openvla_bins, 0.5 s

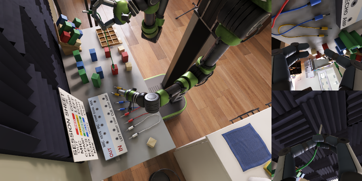R -165 -283 577, -96 15 -25, 7 -71 -70, 0, tips 0 -9 127, 12 -1 127, -12 13 132. L -47 14 931, -26 -12 96, -92 -26 -29, 36, tips 0 27 130, 12 -26 130, -12 -26 130. Base. Camera 1747, 7 -44 -89

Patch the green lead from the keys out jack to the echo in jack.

173 163 161 156 118 123 0 128 128 128 128 128 128 128 128 128 118 113 152 134 150 145 73 128 128 128 128 128 128 128 128 128 128 128 128
